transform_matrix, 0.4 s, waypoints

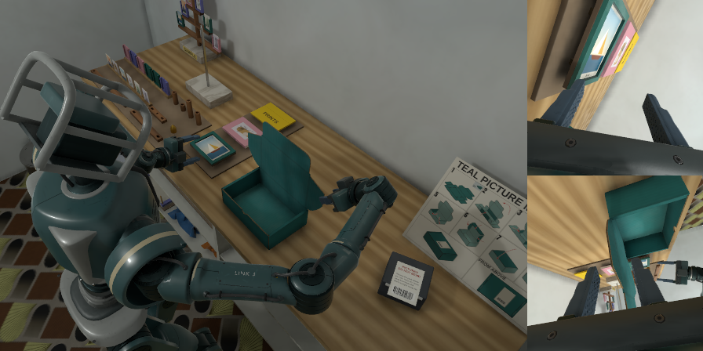R 561 -243 1070, 4 69 -73, -100 7 2, 40. L 434 272 957, 94 9 -33, 30 25 92, 72. Base. Camera -51 -691 1941, 43 53 -73, 77 -64 0
right matrix: -0.064 -0.997 0.038 0.561 -0.725 0.073 0.685 -0.243 -0.686 0.016 -0.727 1.070; gripper: 0.040
left matrix: -0.170 0.300 0.939 0.434 0.964 0.248 0.095 0.272 -0.204 0.921 -0.332 0.957; gripper: 0.072
base: 0.000 0.000 0.000

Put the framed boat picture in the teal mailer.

right matrix: -0.013 -1.000 0.003 0.567 -0.727 0.012 0.687 -0.244 -0.687 0.007 -0.727 1.072
left matrix: -0.014 0.217 0.976 0.423 1.000 0.005 0.013 0.308 -0.002 0.976 -0.217 0.958
